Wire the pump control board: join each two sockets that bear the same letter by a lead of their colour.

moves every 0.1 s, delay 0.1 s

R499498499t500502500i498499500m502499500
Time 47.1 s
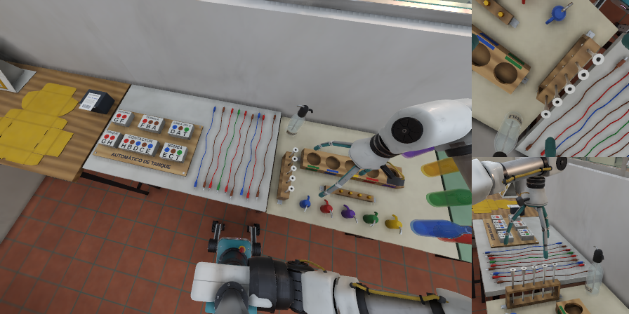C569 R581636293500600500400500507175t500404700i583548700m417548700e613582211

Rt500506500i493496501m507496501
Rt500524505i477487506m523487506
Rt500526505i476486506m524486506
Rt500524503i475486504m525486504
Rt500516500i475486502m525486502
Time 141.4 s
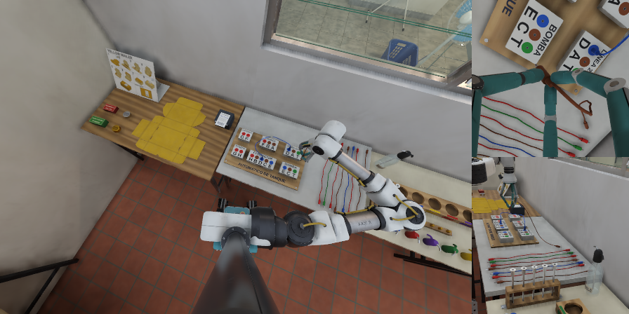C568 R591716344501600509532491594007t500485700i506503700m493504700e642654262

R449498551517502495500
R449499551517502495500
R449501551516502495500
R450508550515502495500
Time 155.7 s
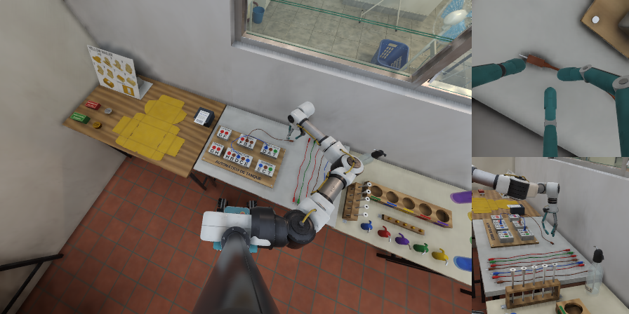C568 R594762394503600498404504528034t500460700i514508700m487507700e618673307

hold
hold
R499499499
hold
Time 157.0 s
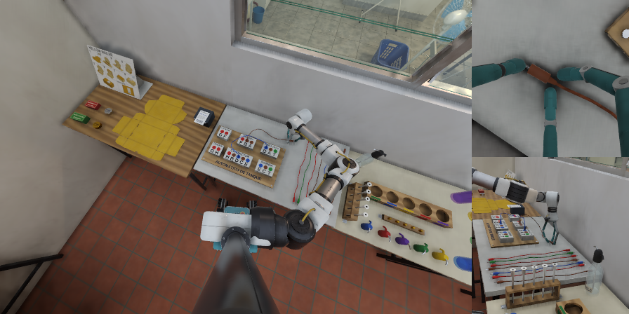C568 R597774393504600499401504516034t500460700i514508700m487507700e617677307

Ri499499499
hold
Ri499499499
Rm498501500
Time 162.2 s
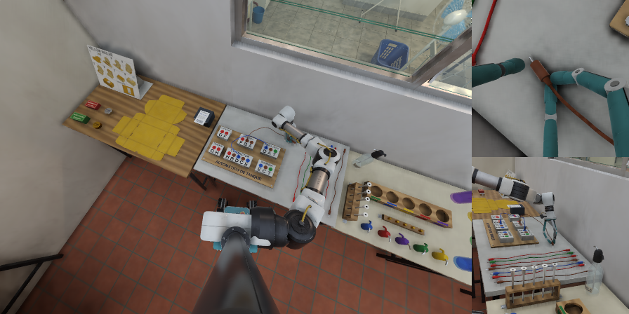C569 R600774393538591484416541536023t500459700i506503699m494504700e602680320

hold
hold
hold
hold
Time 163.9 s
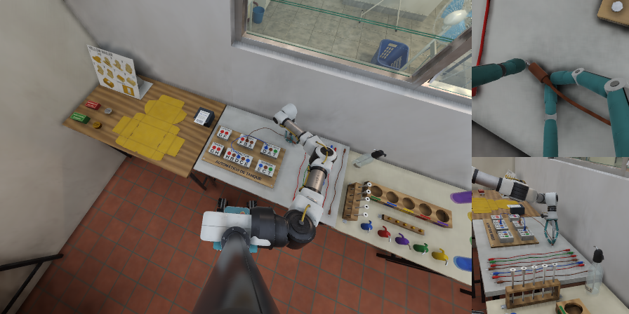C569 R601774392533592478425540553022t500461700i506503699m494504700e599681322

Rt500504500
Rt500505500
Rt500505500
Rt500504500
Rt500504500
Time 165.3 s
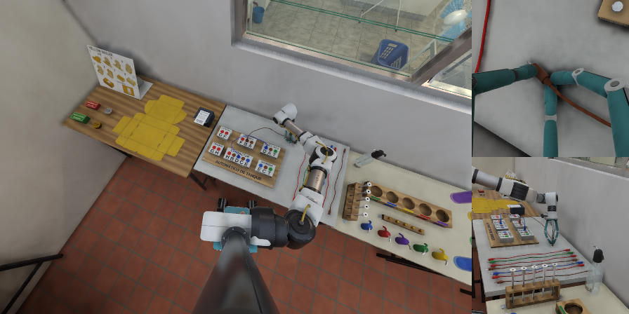C569 R601773392534591477425541553013t500476701i506504699m494504700e599681322

R497498500497500495500m502496498
R497499500497500495500m503496499
R498498500496500494500m503497500
R498499500496500494500
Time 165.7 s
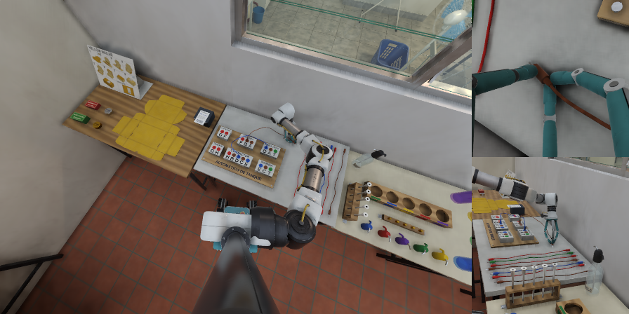C569 R601773392538589474427546551011t500476701i505503700m494503699e595682324

R498498500496500494500
R497498500496500494500
R498498499496500494500
R497499499496500494500t500502500m498503501
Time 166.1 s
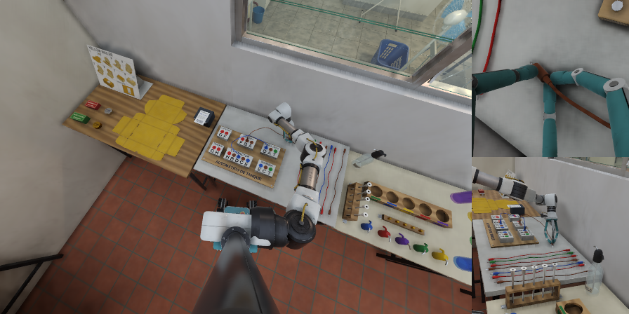C569 R601773392543585470431553549010t500477701i506503700m495502699e588683327

R498499499496500494500t500502500i500501500
R498498499496500494500t500502500m498503501
R498498499497500494500t500502500m500501500
R497498499497500494500i500499499m501499499
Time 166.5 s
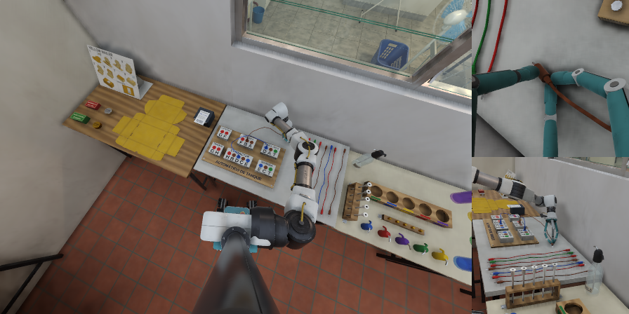C569 R601773392549580466434560546011t500479701i506504700m494504700e581684330

hold
hold
Ri499500500
hold
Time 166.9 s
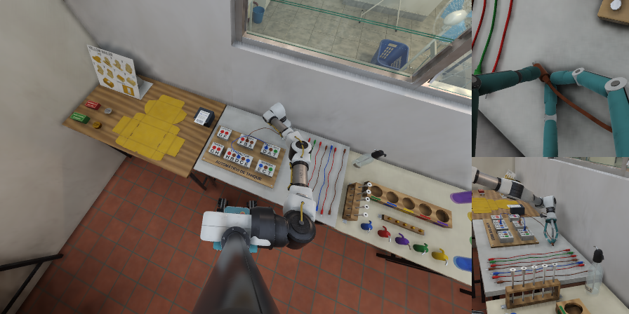C569 R601773392553577464437564545010t500480701i506503699m494504699e575686331

hold
hold
Rm501499500
hold
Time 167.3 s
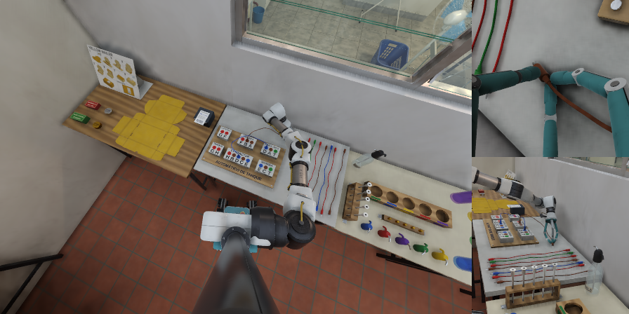C569 R601773392553577464438564545010t500480701i506503699m494504699e575686332

R500497497m502498500
hold
hold
hold
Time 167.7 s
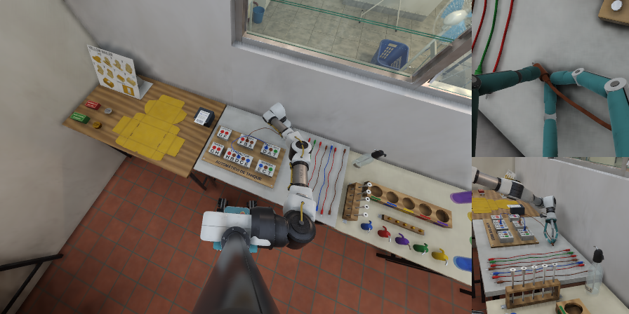C569 R601773392553577464438564545009t500480701i506503699m495503700e576686331

Rm500500499
Rm499501499
Rm499502499
Rm499502500
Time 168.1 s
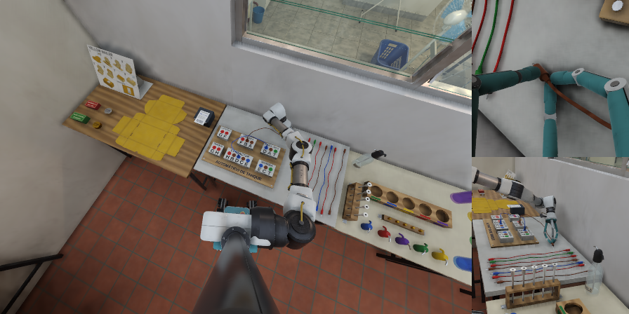C569 R601773392553577464438564545009t500480701i506503699m495503699e576686331

Rm500500501
Rt500507499
Rm501499500
Rt500507498
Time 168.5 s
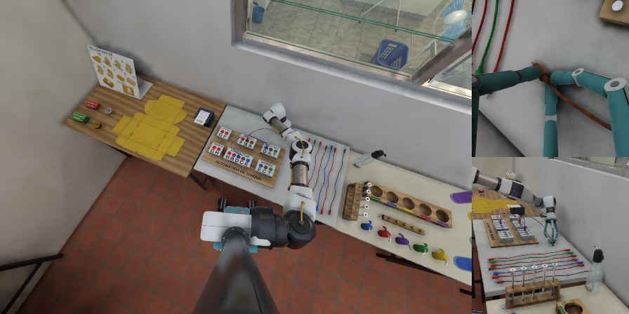C569 R601773392553577464438564545009t500481701i506503699m493504700e576686331

Rt500508498i500499500m502497499
Rt500508497i500498500m503495498
Rt500508498i499497500m504493498
Ri498496499m504491497
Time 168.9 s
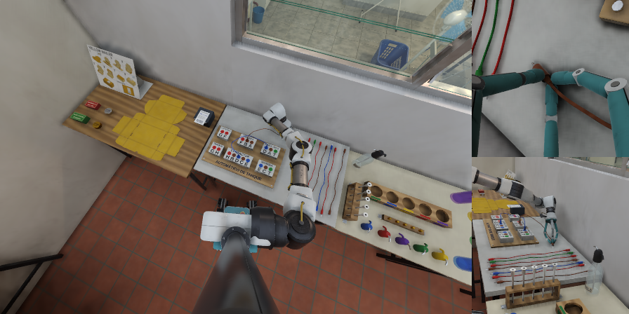C569 R601773392553577464438564545007t500486700i506504700m493505700e576686331

Ri497496499
Ri496497498
hold
hold
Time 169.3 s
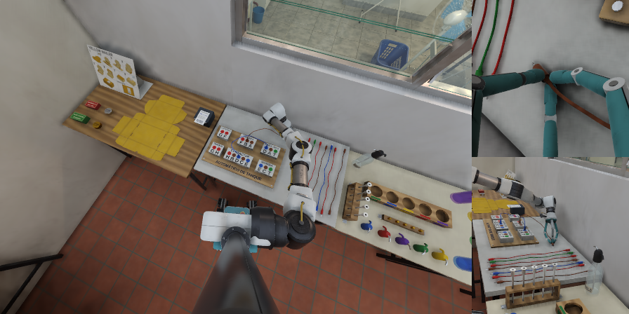C569 R601773392553577464438564545007t500485700i506502700m493504700e576686332

hold
R499499498
R499500498
hold
hold
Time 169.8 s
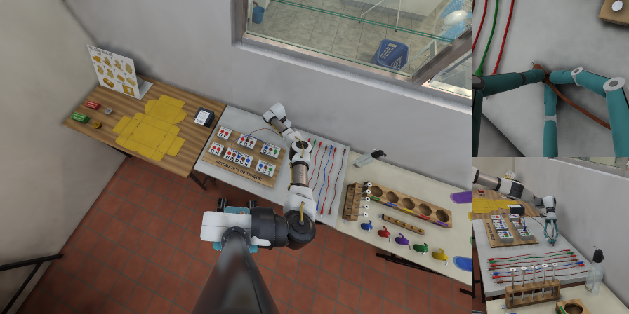C569 R601773392553577464438564545007t500485700i506502700m493504700e576686332

hold
hold
Rt500497499i503502499m497502499
hold
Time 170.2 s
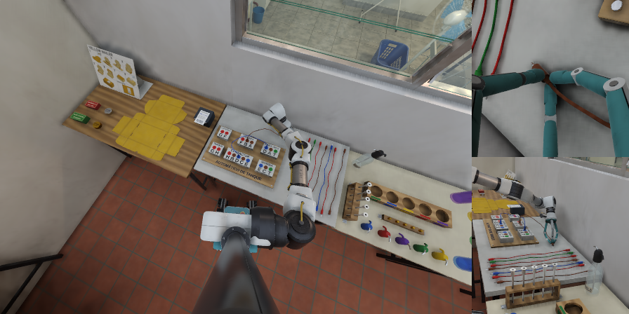C569 R601773392553577464438564545007t500485700i506502700m493504700e575686332

hold
Rt500496500i503502500m497502500
Rt500495500i504503500m496502500
Rt500495500m496502500
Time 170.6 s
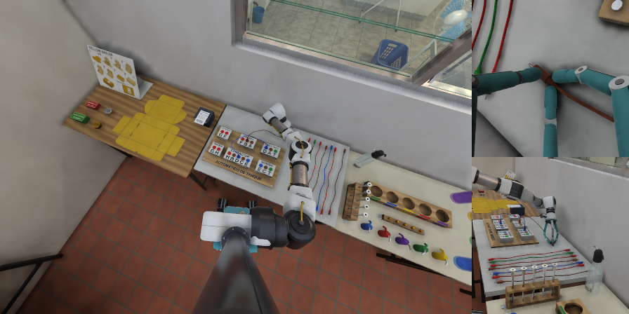C569 R601774392553577464438564545016t500481699i510505699m489507699e575686331

Rt500494500i504503500m495503500
Rt500494501i505503501m495503501
Rt500494501i505503501m495504501
Rt500494500i505503500m494504501
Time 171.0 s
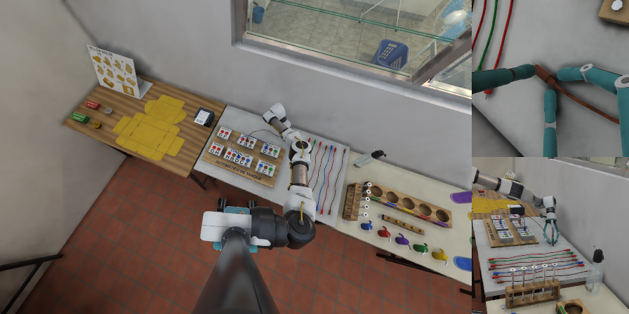C569 R601773392553577464438564545028t500473700i515508699m485508699e576686332

Rt500495500i505504501m494505502
Rt500495500i505504501m494506502
Rt500494500i506506502m494507502
Rt500495500i506506502
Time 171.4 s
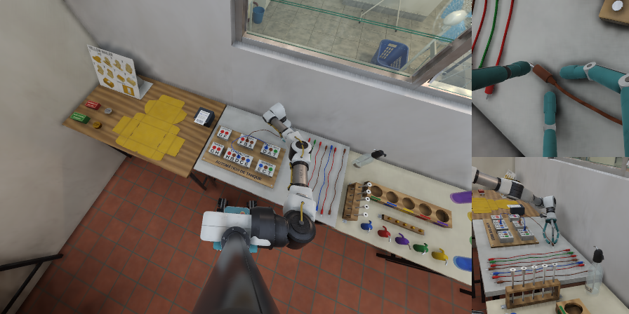C569 R602773392553577464438564545037t500466700i518510699m482510699e576686332

R499496498502500503500t500495500i506507502m495507502
R500490497505499509500
R502483496509499514500
R503478495512500518500e566479474
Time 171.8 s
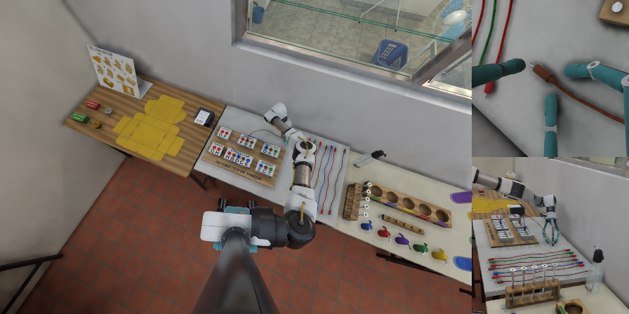C569 R602772392549580466434560546049t500460700i523514700m478514701e580685330

R503475495514500519500i504500499m496499499
R502475495514500520500i504500499m496499499
R502476495514500520500i504500499m496500499
R502475496513501519500i505502500m496502500
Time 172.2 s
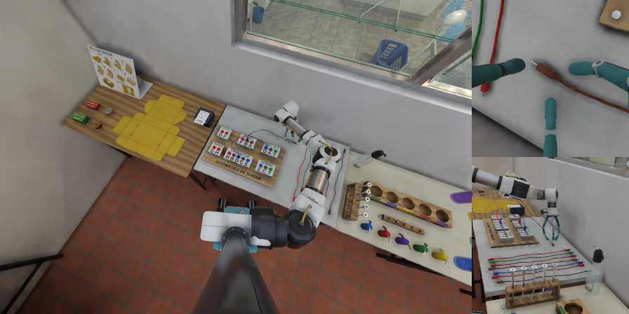C569 R601766392531593480424537553055t500460700i527516700m474515700e602678321

R502479497511501515500i505503500m496502500
R501485498507500510500i505503500m496502500
Ri504502500m496502500
Rm496502500
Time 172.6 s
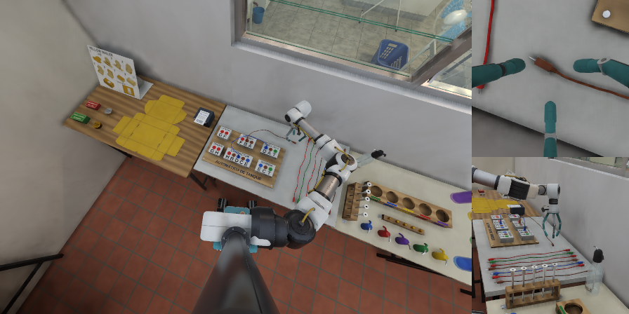C568 R600761392515598491419518556063t500460700i533519700m469518700e614675311

hold
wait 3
R499499499
R499499500
hold
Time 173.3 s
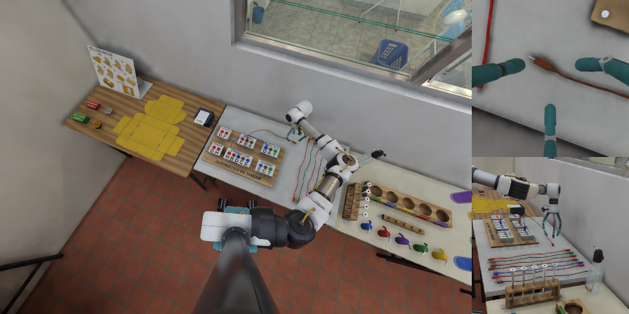C568 R600761392514599491419517556067t500460700i535520700m466519700e615675310

hold
hold
Ri494497500m506497500
Ri496498501m505497501
Ri496498501m505497501
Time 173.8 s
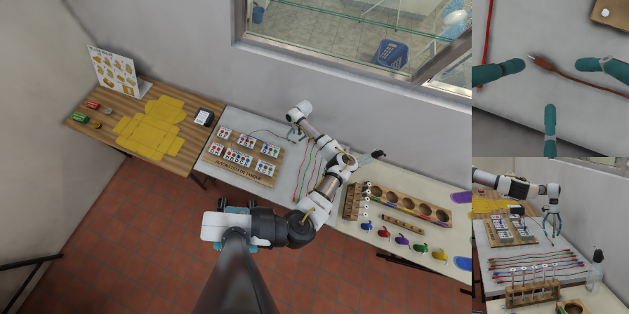C568 R600761392514599491419517556065t500460700i534519700m467519700e615675311

Ri495497500m505497500
Ri494497500m506497500
Ri494497500m506497500
Ri495497500m506497500
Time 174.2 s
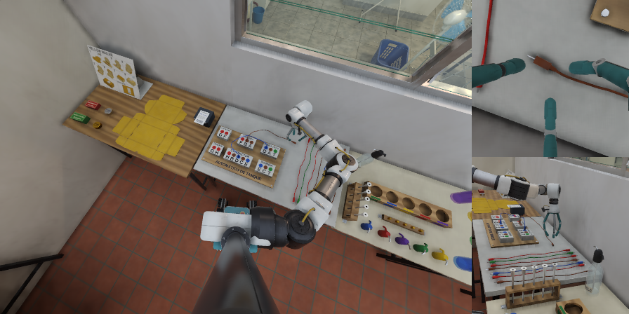C568 R600761392514599491419517556054t500460700i527515700m475515701e615675311

Ri495497499m506496499
Ri495497500m506496499
Ri495497500m506497499
Ri495497500m505497500
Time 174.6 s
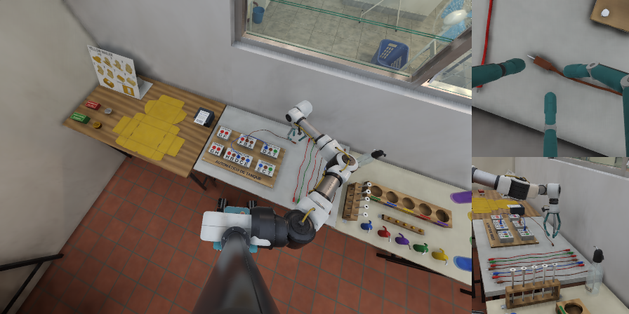C568 R600761392514599491419517556043t500460700i520512700m482510700e615675311

Ri495497499
Rm501499500
hold
R497500499500497500500
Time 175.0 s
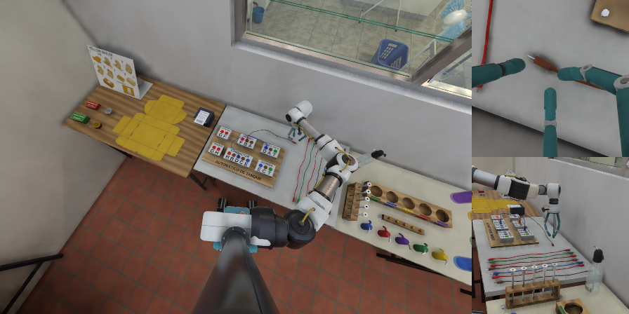C568 R600761392514599491419517556035t500460700i514508700m487508700e615675311

R495505499501491502500
R493508500502482504500
R495508499504473507500
R495507500504469508500
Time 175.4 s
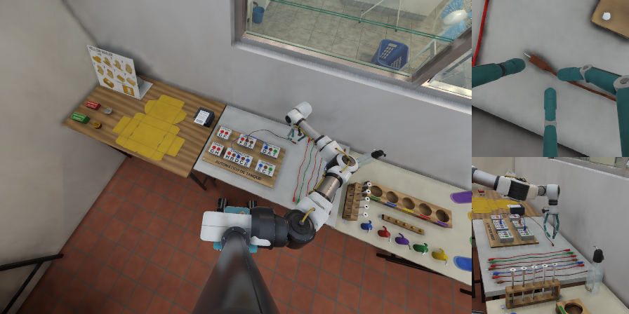C569 R599763393513599494412514546035t500460700i514508699m487508700e615675310

R494509500503472508500
R493509500502479506500
hold
R496501500
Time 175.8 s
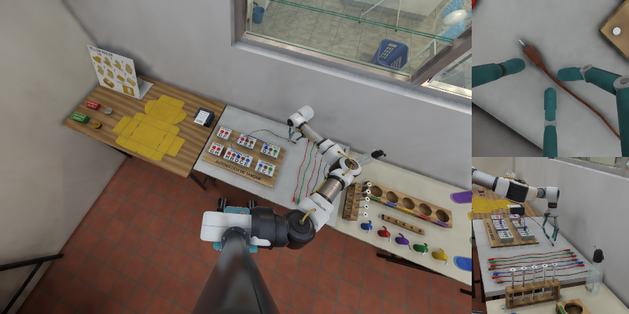C568 R597767393505600499402505519035t500460700i514508699m487508700e618677306

hold
hold
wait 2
R504498498500506500500
R508498496500512500500e502498499
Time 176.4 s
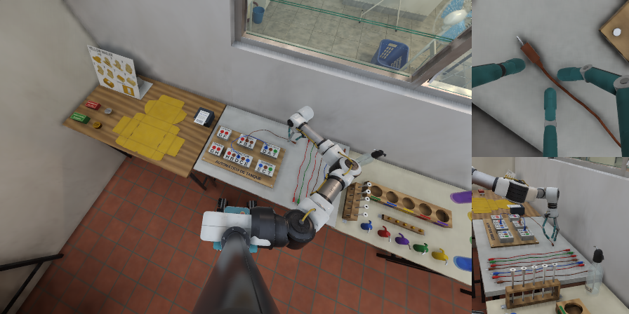C568 R596767394504600500401504516035t500460700i514508699m487508700e618677306

R509498496500521500500
R508497496500527501500
R508497496500527501500
R510498496500522500500
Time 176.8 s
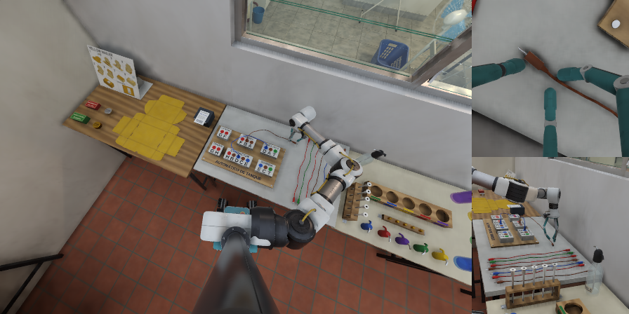C568 R599767393504600499408504539035t500460700i514508699m487508700e619676305

R508498496500514500500
hold
hold
hold
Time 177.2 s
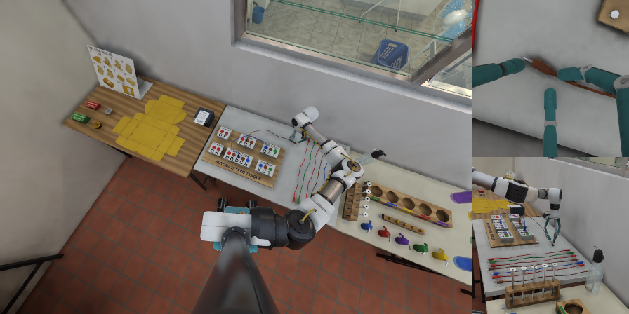C568 R602767392503600498415504553035t500460700i514508699m487508700e620677304

hold
R499504499
R499510498
R499514498
R500515498
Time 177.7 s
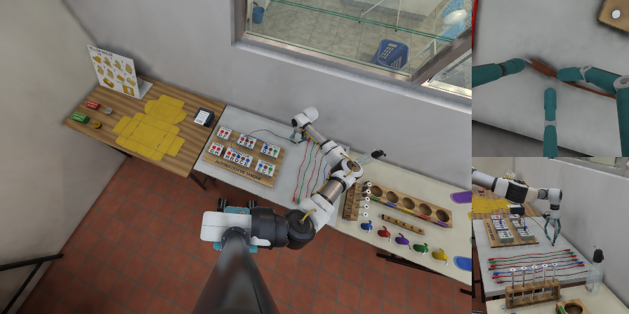C568 R602768392503600498415504553035t500460700i514508699m487508700e620677304

R500513499
R500510499500501499500
R499506499
Rt500500499
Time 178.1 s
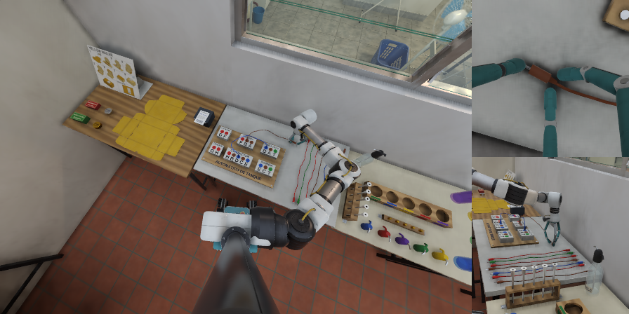C568 R602773391503600498415504553035t500460700i514508699m487508700e619679305

R498500499500500500500
R499499499t500501499
Rm500501500
Rt500502500
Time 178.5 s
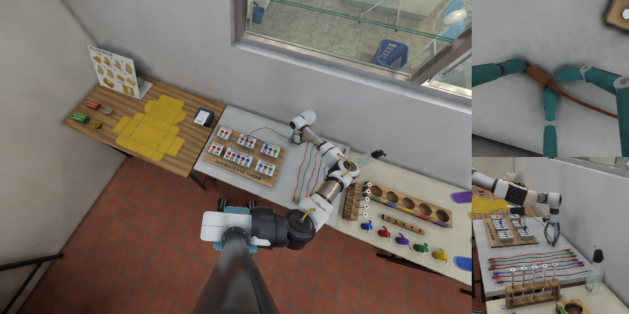C568 R602774392504600498416504554035t500460699i514508699m487507700e618680305

Rt500501501m500502499
Rt500502501i499499500
Rt500501501m499501500
Ri499499501m499499501
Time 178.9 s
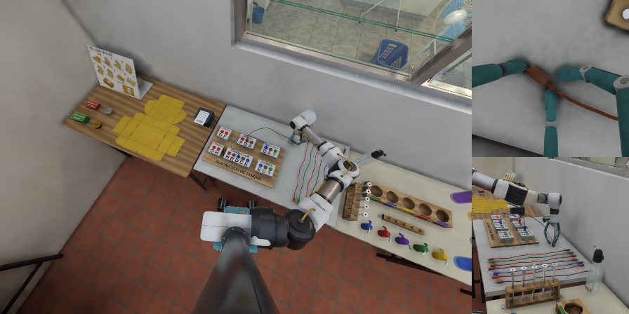C568 R602774392504600498416504554034t500461700i514508699m487509699e618680305

Rt500499501m500499501
Rt500499500
Rt500498499
R499499499i500501500
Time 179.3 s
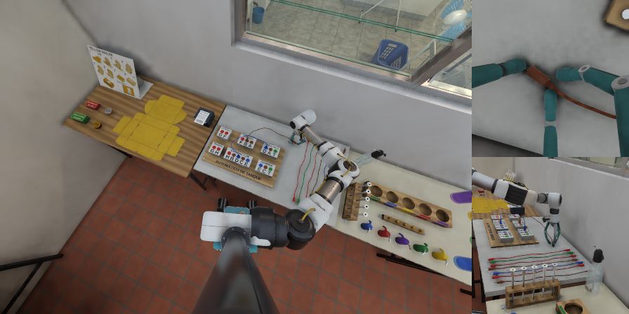C568 R602774392504600498416504554034t500460700i513507700m486508700e618680305

Rt500499499i501501500
R499500499i501502499
Rt500501500i502503499
Rt500502501m500499500
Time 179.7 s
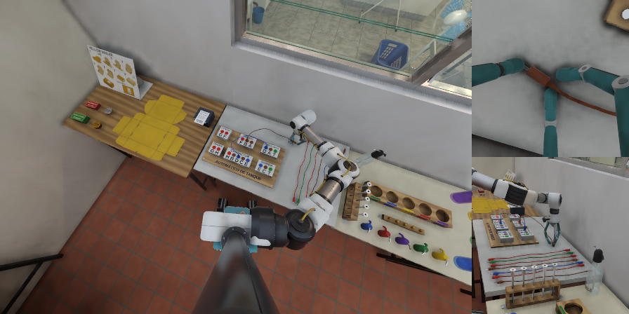C568 R602774392504600498416504554035t500459699i513507699m487508700e618680305

Rt500503501i500500501m499499500
Rt500502501i499498501
hold
Ri498497500
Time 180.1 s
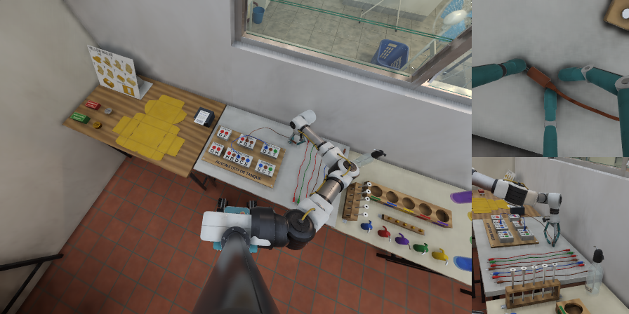C568 R602774392504600498416504554035t500461700i514509699m487507699e618680305

Rt500499499i498496500m500501500
Rt500498498i498495500
Ri500496500
Rt500499500i501499501m500502501
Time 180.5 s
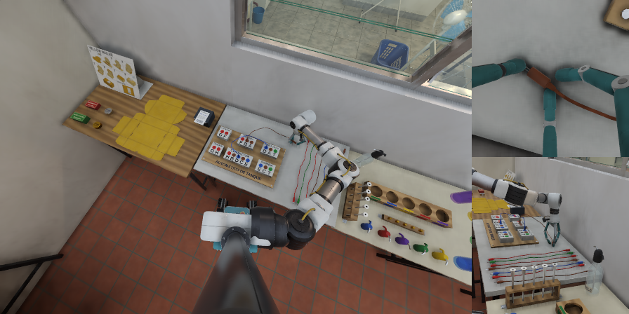C568 R602774392503600498416504554033t500460699i512506699m487507699e618680305

Rt500500501i503502501
R499498499t500501501i504505501m500503501
Ri503506500
Rt500502500i502507500
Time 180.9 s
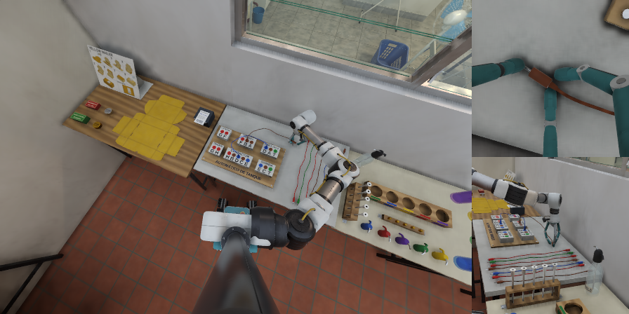C568 R602774392504600498416504554034t500459699i513506700m487508700e618680305

hold
Rt500501500i499496500m499499500
Rt500499500i499493500
Ri499493501m500497500
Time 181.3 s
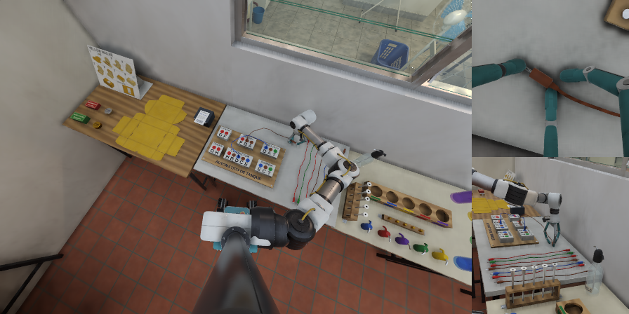C568 R602774392504600498416504554036t500460699i514511699m487508700e618680305

Rt500498501i498498501m502497501
Ri496500501
Rt500500501i495502501m504499501
Rt500501499i494503500m505500500
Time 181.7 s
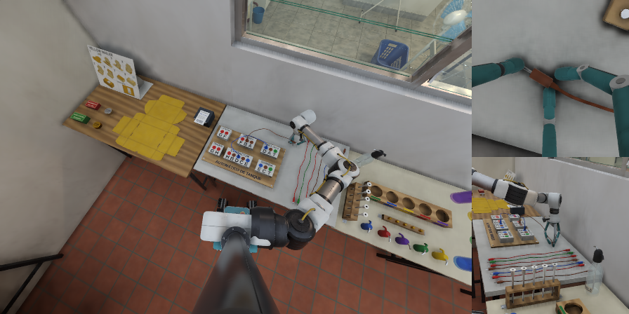C568 R602774392503600498416504554033t500458700i512505700m488505700e618680305

Ri494502500m506500500
Rt500501499i494499499m507500499
Ri494496498m508499498
Ri494493497
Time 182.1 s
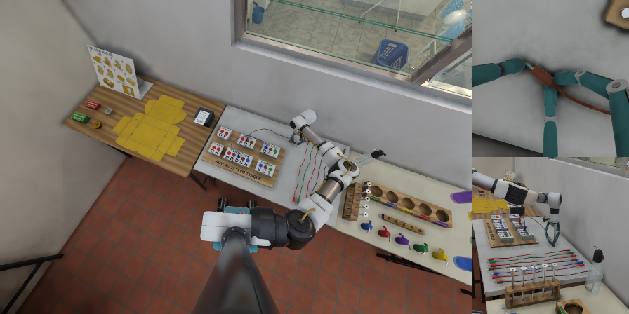C568 R602774392504600498416504554028t500459699i507507701m492505701e618680305

Ri497492497
Ri500496499m503500499
Ri501501500
Ri501503501
